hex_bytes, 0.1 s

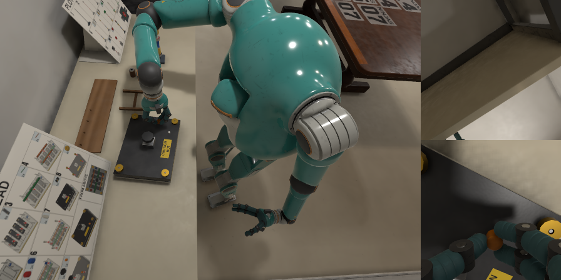R -121 693 467, 0 100 0, 90 0 43, 4, tips 0 -11 144, 12 11 146, -12 10 146. L 245 934 149, -98 -14 -11, 17 -58 -79, 126, tips 0 75 145, 12 -74 147, -12 -74 147. Base. Camera 1544, 10 86 49, 99 -12 0

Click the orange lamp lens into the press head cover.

75B85F80580E80E7EEFFF800800800800800800800800800800800800800800800000800800800800800800800800800800800800
